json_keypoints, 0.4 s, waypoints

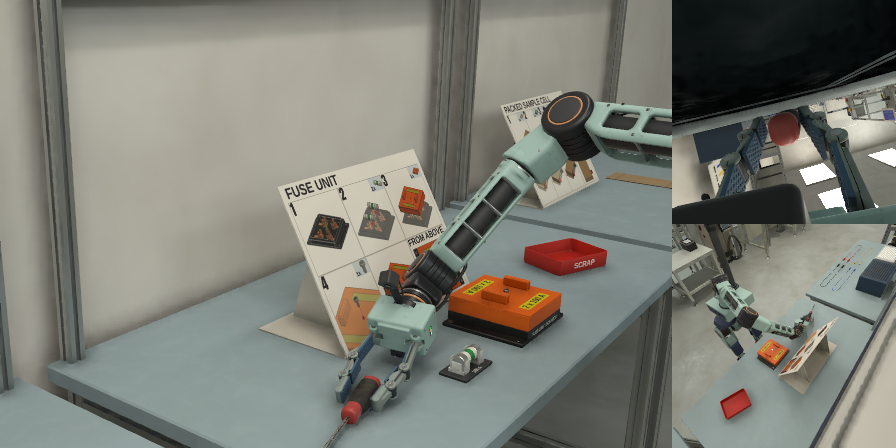R 479 347 18, -16 92 -35, -99 -17 -1, 52. Base. Camera -148 1289 610, 56 -78 -29, -81 -59 2
{"arm": {"points": [497.5, 235.9, 60.3, 514.2, 352.9, 18.6, 443.2, 340.6, 18.1]}, "base": [0.0, 0.0, 0.000]}

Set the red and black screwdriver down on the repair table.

{"arm": {"points": [497.9, 235.1, 70.6, 514.7, 351.4, 27.1, 443.9, 339.2, 26.5]}, "base": [0.1, 0.1, 0.000]}
